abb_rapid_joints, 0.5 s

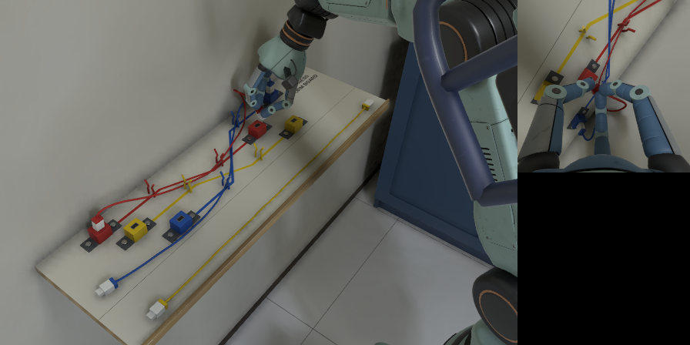R joints 29 16 85 36 64 -50, 534 -153 79, 33 31 -89, 93 7 37, 9, tips 0 -23 147, 7 -3 139, -6 -2 139. Torso joints 112. Base. Camera 65 558 728, 39 -60 -70, -84 -55 0
MoveAbsJ [28.6,15.5,85.3,35.7,63.5,-50.1], vmax, fine, tool0;
g_MoveTo 8.6;
Set_thumb [0.0,-23.5,147.5];
Set_index [6.6,-3.0,138.9];
Set_middle [-5.8,-2.3,138.9];
Set_torso [112.2];
Set_base [0.0,0.0,0.0];

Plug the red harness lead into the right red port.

MoveAbsJ [33.3,29.3,68.8,44.9,88.3,-64.5], vmax, fine, tool0;
g_MoveTo 13.5;
Set_thumb [0.0,-22.9,147.7];
Set_index [-9.6,-5.2,128.1];
Set_middle [9.5,-4.8,128.8];
Set_base [0.1,0.0,0.0];
